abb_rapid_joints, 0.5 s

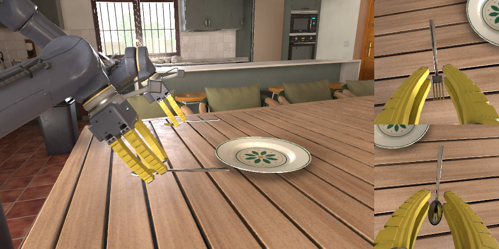R joints 28 32 -45 116 165 108 15, 578 -186 72, 53 2 -85, 3 -100 0, 26. L joints 38 29 -54 107 57 -113 -78, 619 184 70, 50 10 -86, 20 -98 0, 26. Camera 635 -626 283, 1 96 -27, 100 -2 -4
T_ROB_R: MoveAbsJ [27.9,31.6,-45.2,116.2,164.7,107.6,14.8], vmax, fine, tool0;
T_ROB_R: g_MoveTo 26.2;
T_ROB_L: MoveAbsJ [37.6,29.3,-53.9,107.3,56.5,-112.9,-77.9], vmax, fine, tool0;
T_ROB_L: g_MoveTo 26.2;

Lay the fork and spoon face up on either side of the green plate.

T_ROB_R: MoveAbsJ [30.1,17.8,-28.8,97.8,164.0,103.7,-6.9], vmax, fine, tool0;
T_ROB_R: g_MoveTo 18.8;
T_ROB_L: MoveAbsJ [43.6,23.8,-54.3,93.9,54.8,-106.6,-84.5], vmax, fine, tool0;
T_ROB_L: g_MoveTo 18.9;
